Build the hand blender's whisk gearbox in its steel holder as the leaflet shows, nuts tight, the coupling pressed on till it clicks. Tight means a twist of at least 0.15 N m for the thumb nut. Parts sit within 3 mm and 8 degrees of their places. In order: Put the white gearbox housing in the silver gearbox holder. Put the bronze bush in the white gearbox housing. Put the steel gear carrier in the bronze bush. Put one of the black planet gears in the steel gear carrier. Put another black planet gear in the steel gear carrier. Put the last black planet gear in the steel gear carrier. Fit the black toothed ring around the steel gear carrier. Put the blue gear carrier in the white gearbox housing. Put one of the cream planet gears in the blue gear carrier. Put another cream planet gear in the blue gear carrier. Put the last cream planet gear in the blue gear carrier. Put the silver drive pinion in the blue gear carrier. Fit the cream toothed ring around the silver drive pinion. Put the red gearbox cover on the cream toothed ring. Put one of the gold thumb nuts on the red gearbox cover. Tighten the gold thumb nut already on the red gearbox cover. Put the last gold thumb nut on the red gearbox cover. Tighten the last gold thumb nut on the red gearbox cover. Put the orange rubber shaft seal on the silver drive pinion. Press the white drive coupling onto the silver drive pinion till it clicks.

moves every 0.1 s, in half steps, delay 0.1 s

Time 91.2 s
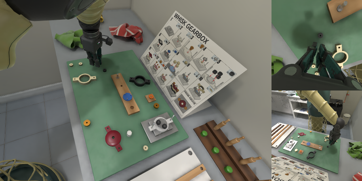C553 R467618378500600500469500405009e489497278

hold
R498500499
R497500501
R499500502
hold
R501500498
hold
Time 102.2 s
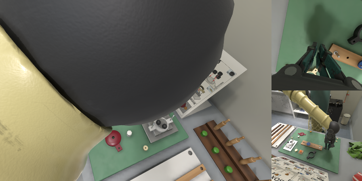C553 R487617378500600500558500419009e503509269

R516502508500450500500
R511506505500464500500
R507508504500478500500
R502508501500488500500
hold
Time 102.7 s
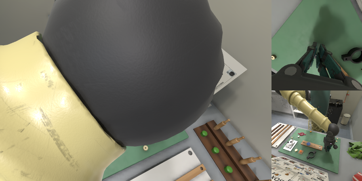C553 R490619379500600500584500445009e506515269

R500500500
hold
hold
R499500502
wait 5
R501498498
R504498498
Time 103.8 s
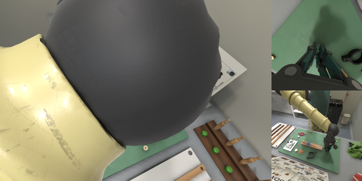C553 R490619380500600500584500446009e506515269

hold
hold
hold
R497490498501490498500
R496484495505476496514
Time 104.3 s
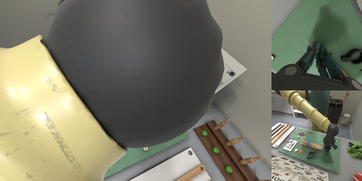C553 R490619379500600500585500447009e506515269

R493484493508460495500
R489490491512444496500
R487496491514432497500
R486500488516426498500
R486500488516426501500
